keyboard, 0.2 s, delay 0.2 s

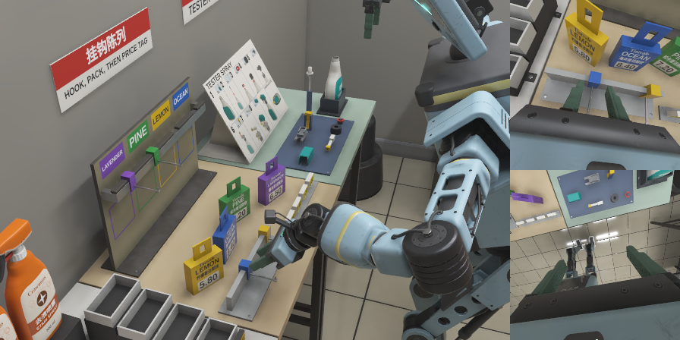R 327 552 1581, 0 100 0, 34 0 94, 110. L -8 909 1000, -66 71 25, 35 -1 94, 40. Base. Camera 997, -1 55 84, 100 2 0

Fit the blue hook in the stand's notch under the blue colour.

L> a7 f8 w2
